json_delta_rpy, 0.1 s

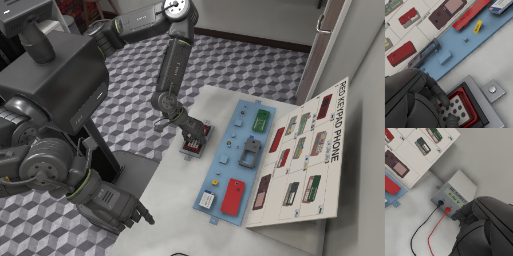R 474 -287 239, 0 0 -100, 100 0 0, 61, tips 13 -11 103, 13 89 104, 5 37 63, -9 34 56, -18 33 50. L 467 64 13, 0 0 -100, -100 -3 0, 6, tips 14 -26 90, 15 -53 91, 5 -36 63, -8 -34 56, -18 -33 50. Camera 702 -399 760, -28 55 -78, 93 37 -7

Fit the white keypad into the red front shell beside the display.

{"left": {"position": {"x": 0.3, "y": 0.2, "z": 2.1}, "grip": 0.09}}
